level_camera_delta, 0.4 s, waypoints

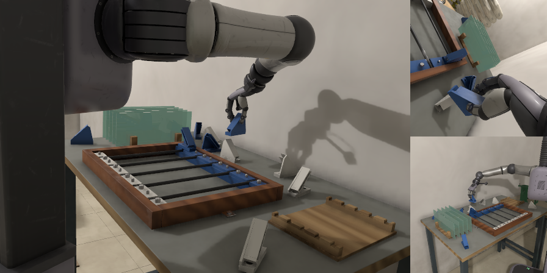R 113 177 1074, 9 99 10, -72 0 69, 20, tips 13 23 104, 20 55 105, 5 55 105, -8 35 47. Base. Camera 1113, 2 22 98, 100 -7 0

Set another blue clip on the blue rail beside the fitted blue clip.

R457491476500438500485t500510497i499495499m500495499r500500500 B500500500
